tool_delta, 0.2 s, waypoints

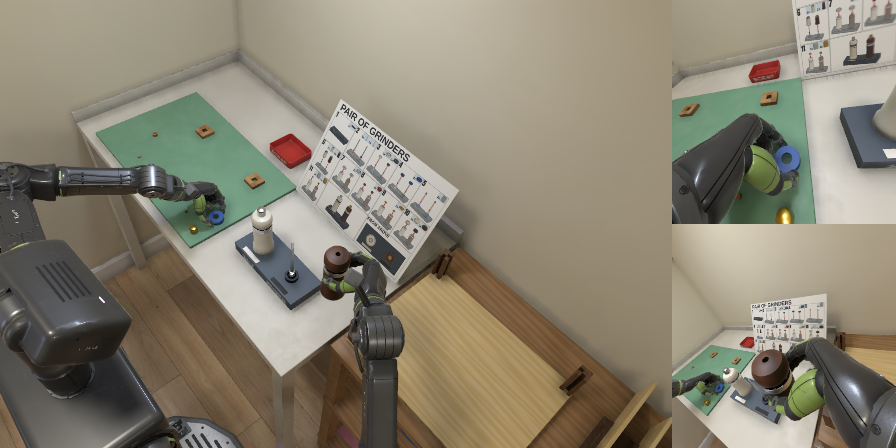R 67 833 557, -62 58 53, 65 -1 76, 41, tips 15 17 124, 23 73 125, 6 73 124, -10 43 56, -22 42 51. L -248 1085 890, 33 93 -18, -48 -1 -88, 23, tips 15 -19 124, 15 -70 125, 6 -43 71, -10 -40 63, -21 -39 56. Base. Camera 1113, 6 78 63, 100 -7 0

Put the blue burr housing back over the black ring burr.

R500500500500500500485t502532491i499486497m500483493r500499500l501499501 L500500500500500500485t501488498i501511498m500500498r500500498l501499499 B500500500
